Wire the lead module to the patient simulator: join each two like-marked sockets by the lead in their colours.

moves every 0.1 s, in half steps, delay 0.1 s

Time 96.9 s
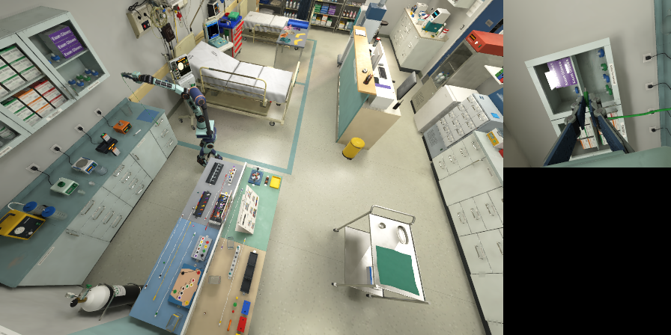C557 R188763682402500521500600500010e331808682

B564521553
B565521554
B566521555
B566521555
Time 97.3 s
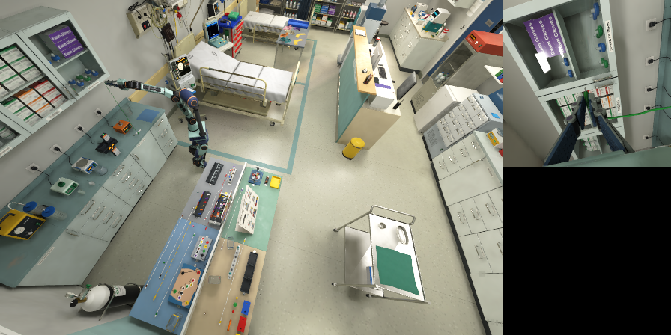C557 R162764638400500503500600500010e300808662

B569522557
B570522557
B571522558
B571523559
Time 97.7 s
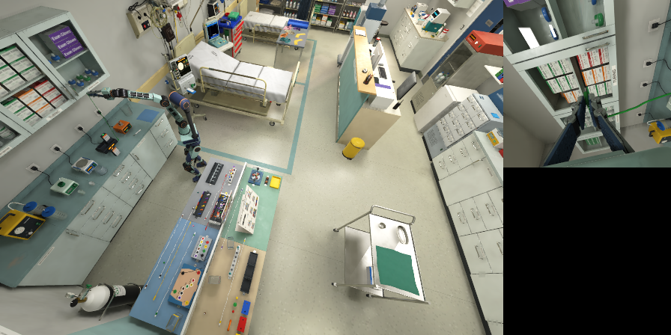C557 R146763599401500488500600500010e282808646

B571523559
B571523558
B572523560
B571523559
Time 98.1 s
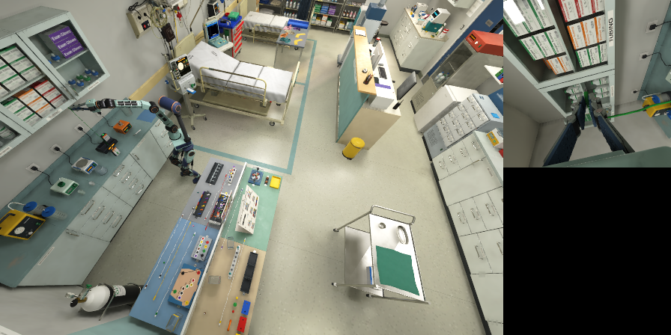C557 R135763542405500468500600500010e256808612

B572523559
B572523559
B572523559
B572523559
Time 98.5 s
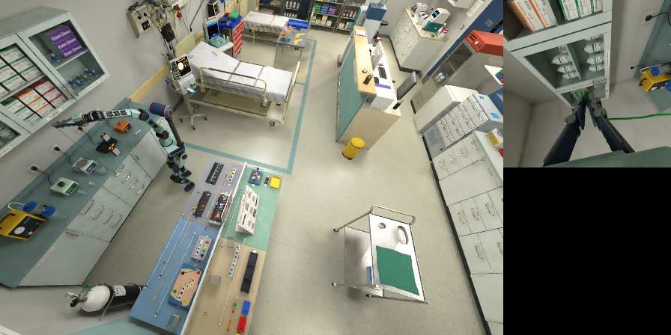C557 R135763498412500453500600500010e245808590

B570523558
B570523558
B568522557
B568521556
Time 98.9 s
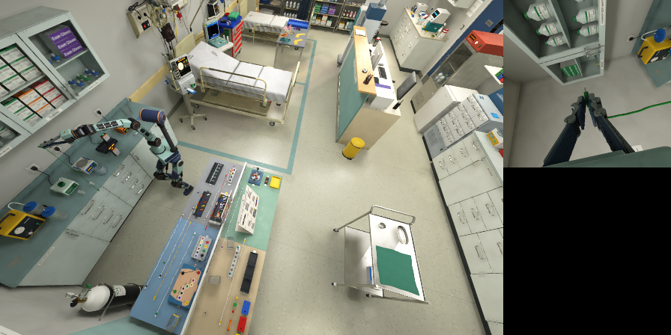C557 R143763448421500438500600500010e234808558

B566520554
B565521554
B564521553
B562520551
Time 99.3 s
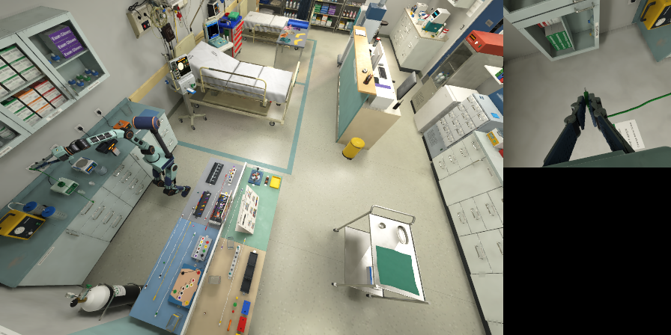C557 R161763398435500424500600500010e230808520

B561518550
B559518549
B557518547
B554517545
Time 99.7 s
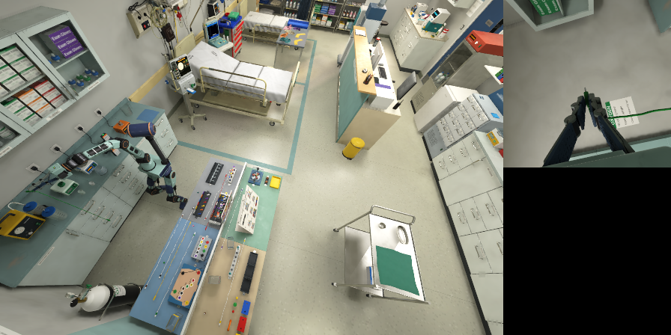C557 R179763365445500416500600500010e231808499

B553516543
B550515541
B548514539
B545513537
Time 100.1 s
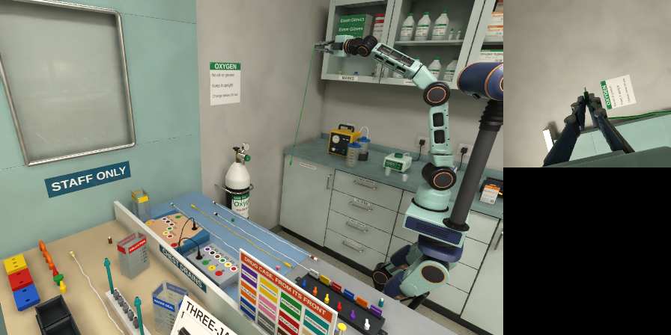C521 R581477638441500581500600500010e688522543

B543513535
B540512533
B537511531
B534510528
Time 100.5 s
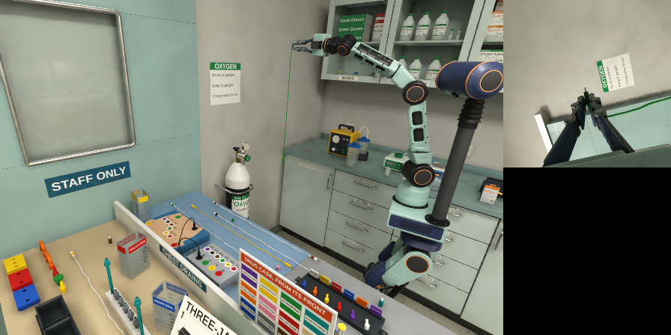C521 R551477630432500574500600500010e668522547

B531509525
B528508523
B525507520
B522506518
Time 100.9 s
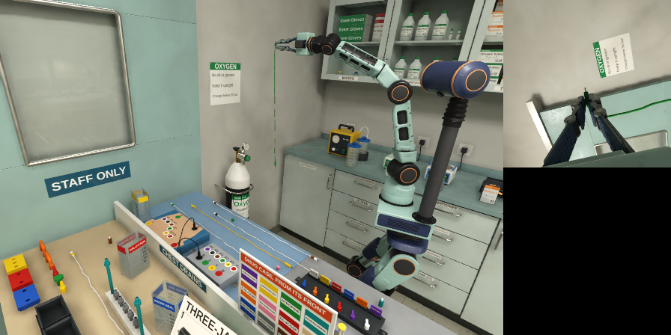C521 R528477621426500567500600500010e651522549

B519505516
B515504513
B513503510
B509502507
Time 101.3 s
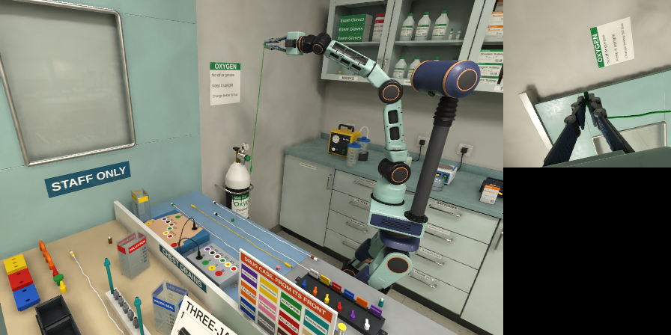C521 R517477615423500564500600500010e643522549

B506502505
hold
hold
hold
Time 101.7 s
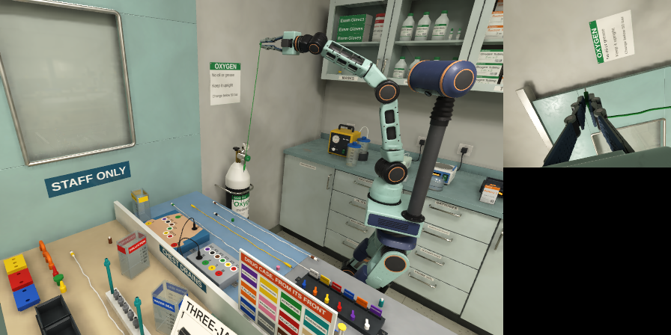C521 R514477614422500563500600500010e641522549

hold
hold
hold
hold
